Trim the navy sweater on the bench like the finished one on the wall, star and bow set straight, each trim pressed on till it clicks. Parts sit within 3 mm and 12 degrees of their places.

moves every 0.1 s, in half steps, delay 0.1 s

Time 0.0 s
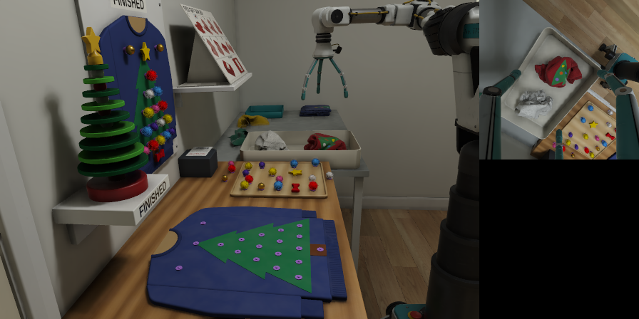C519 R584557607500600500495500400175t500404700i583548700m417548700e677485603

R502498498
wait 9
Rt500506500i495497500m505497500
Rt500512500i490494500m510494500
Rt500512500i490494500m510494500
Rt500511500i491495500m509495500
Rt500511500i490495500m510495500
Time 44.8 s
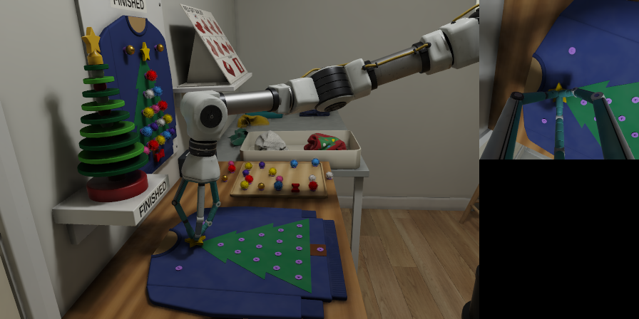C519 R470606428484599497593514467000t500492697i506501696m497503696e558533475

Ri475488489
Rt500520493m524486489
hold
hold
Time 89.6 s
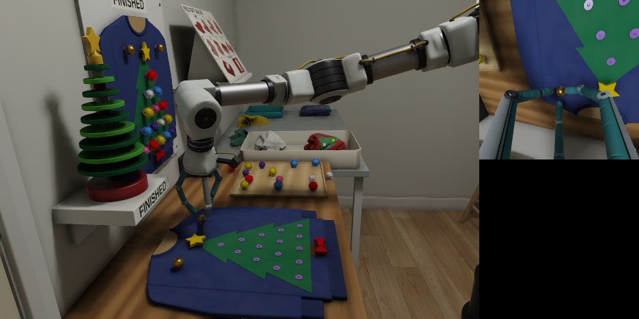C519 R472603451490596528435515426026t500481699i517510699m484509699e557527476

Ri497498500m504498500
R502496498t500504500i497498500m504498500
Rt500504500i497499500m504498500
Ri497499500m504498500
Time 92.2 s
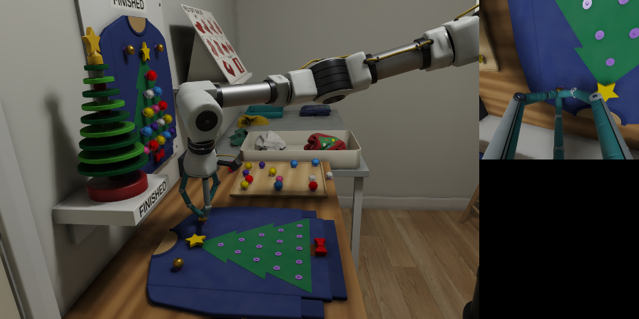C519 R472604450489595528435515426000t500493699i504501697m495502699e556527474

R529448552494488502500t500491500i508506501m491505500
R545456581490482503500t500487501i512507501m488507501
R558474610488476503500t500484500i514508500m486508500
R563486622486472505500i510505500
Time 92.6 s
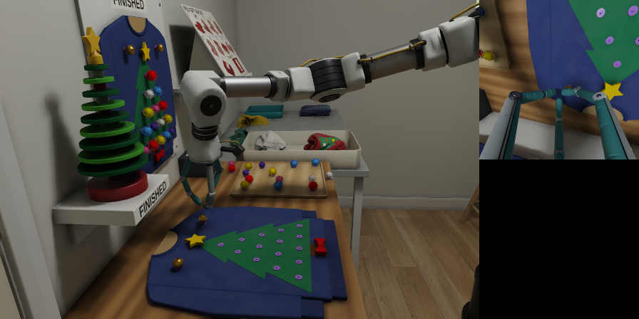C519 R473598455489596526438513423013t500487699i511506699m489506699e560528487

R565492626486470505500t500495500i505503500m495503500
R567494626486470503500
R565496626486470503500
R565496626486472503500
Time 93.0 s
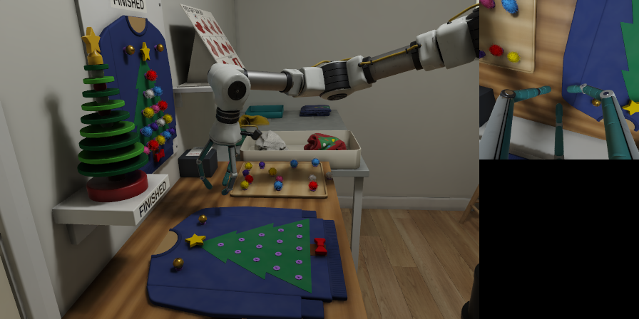C519 R484596477482597514452504412039t500474700i523513699m478513699e574531513

R564496628486472503500
R564496628486470505500
R563500626488470505500
R559506622488472505500
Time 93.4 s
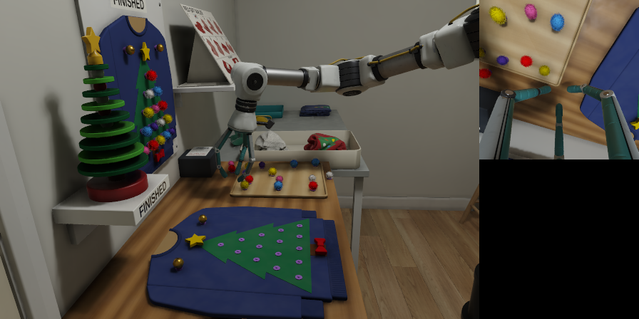C519 R493596495479598505465497406040t500474700i523513699m477513700e592532531

R550518605490476503500
R541530583490480503500
R527538552
R514538527
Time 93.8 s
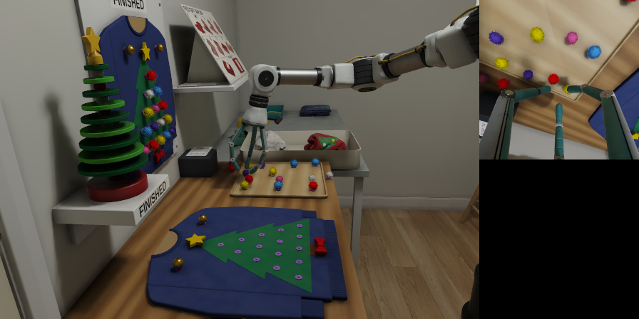C519 R502598516476597493482489402040t500474700i523513699m477513700e607531540

R506526508500498500500
R502512500
R502504498
hold
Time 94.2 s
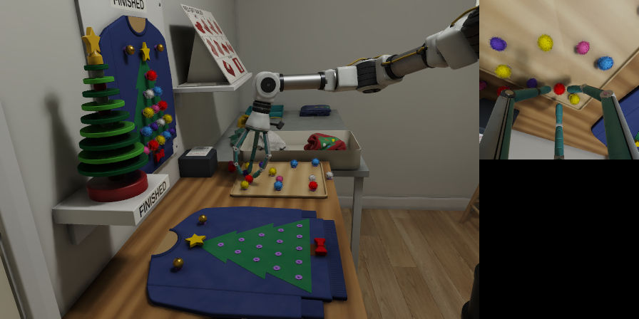C519 R504604519476597491485487402040t500474700i523513699m477513700e609533541

hold
hold
R504510496t500502500i498499500m502499500
R506520496t500506498i493496498m508496498
R506522498t500505500i496498500m504498500
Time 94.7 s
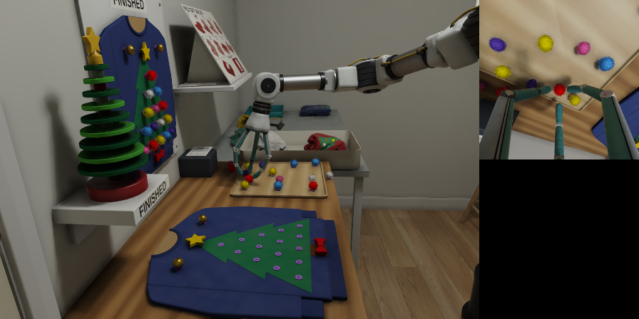C519 R504604519476597491485487402039t500474700i522513699m478513700e610533541

R504514498t500508501i494497501m503498501
Rt500503501i498499501m502498501
Rt500505500i496498500m504497500
Rt500503499m503498499
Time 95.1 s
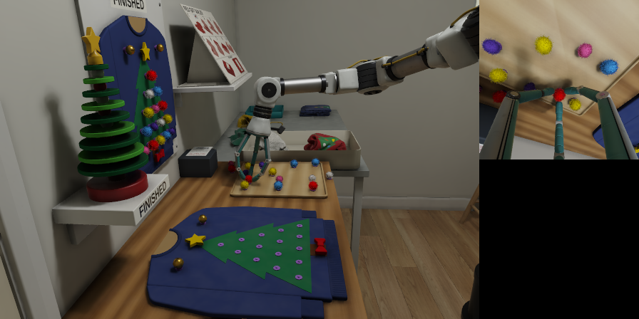C519 R504607519476597491485487402025t500482700i516510700m483510700e610534541

R502500498t500507498i492495497m508496497
Rt500508497i490493496m511494496
hold
Rt500506498i493495497m508496497
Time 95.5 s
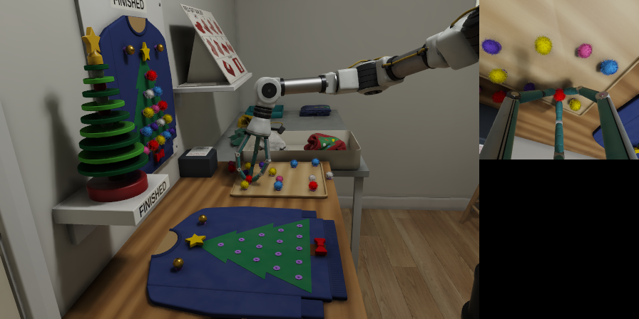C519 R504608519476597491485487402021t500484699i515509699m484509699e610534541

Rt500505499i493496498
hold
R500500498m507496498
hold
hold
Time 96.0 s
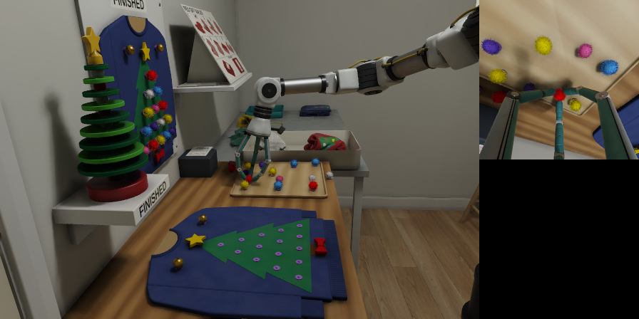C519 R504608519476597491485487402021t500484699i515509699m485509699e610534541

R500478496t500507498i492494497m508495497
R501454488500498500500t500508498i491493497m509494497
R494436464500494500500i490494497m510494497
R488430433500490500500t500505498i494496498m506496498
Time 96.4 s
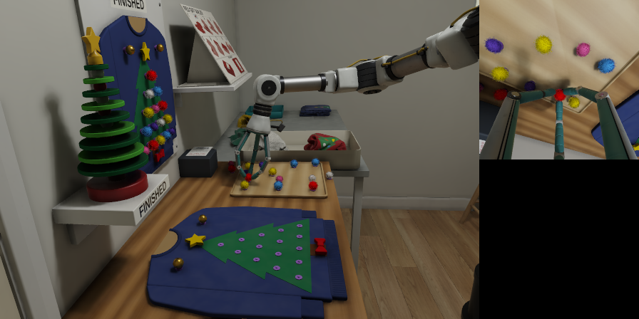C519 R504604518476597491485487402011t500489698i510505698m489506698e610533541

R480446403500484500500t500494502i505504503m495503503
R475466382500482500500
R477484388500482500500
R486492425
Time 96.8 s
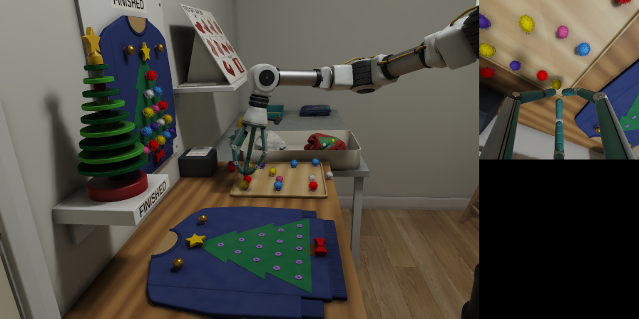C519 R501596503477597489494487401016t500486699i512507699m488507699e604532538

hold
R501496490
hold
hold
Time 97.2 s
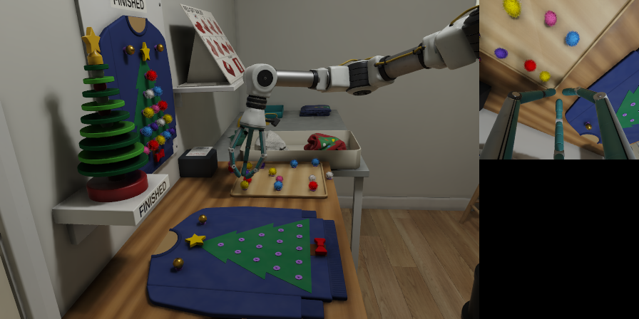C519 R500596497477597488497487401016t500485699i512507700m487508700e600533536

R505500520500498500500
R507502545t500497500i503501500m498501500
R513506577500496500500t500492500i508504500m493504500
R514510595500494500500t500489500i510505500m491505500
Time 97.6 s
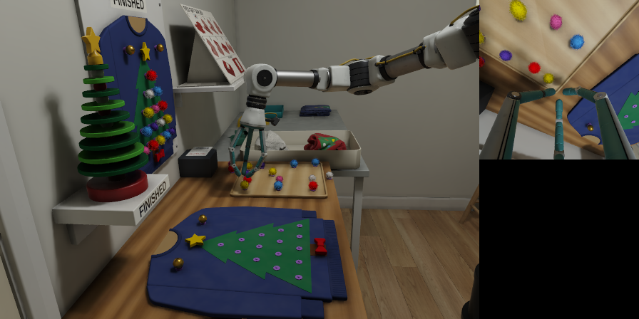C519 R500596501478597488498487401020t500483699i514508700m486508700e601533536

R514518595500492500500i507504500
R513524581m496502500
R509530553500496502500i501501500
R506532528
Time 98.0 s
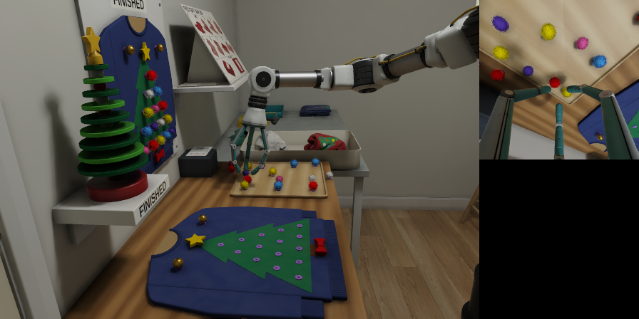C519 R502600516478597487502487401039t500473699i522513700m478513700e606532540

R503524510
hold
hold
hold
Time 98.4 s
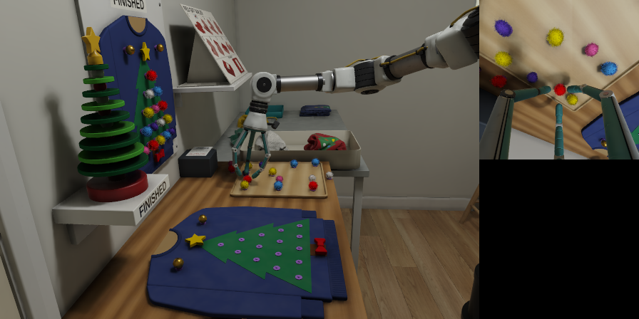C519 R502604518477597487502487401040t500473699i523513700m477513700e608533540

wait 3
R502496498
hold
hold
R504506498t500502499i498499499m503499499
R506516496t500506499i492495498m508496498
R506520496t500504500i496498500m504498500
R504516496t500508501i493496501m502498501
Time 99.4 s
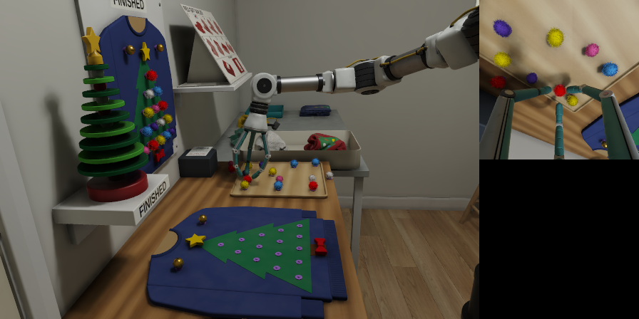C519 R503605518477597487502487401033t500476699i520511699m480512699e608534540

Rt500503501i498499501m502498501
Rt500504500i496498500m504498500
R502498498t500501500i499499500m501500500
Rt500506498i493496498m505497498
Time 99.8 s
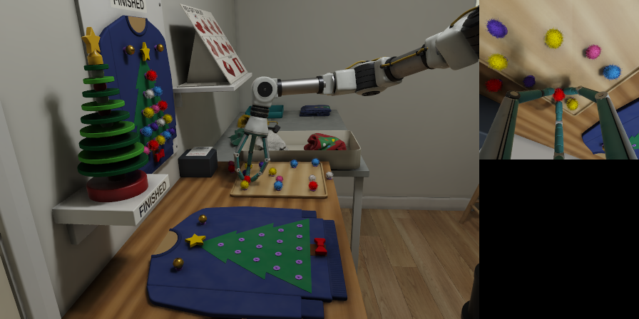C519 R503607518477597487502487401024t500482700i515509700m483510700e608534540

Rt500509497i488493496m511494496
Rt500507498i490494497m510494497
R500484496t500505499i493496498m507496498
R500460494
R496440474500498500500i493496497
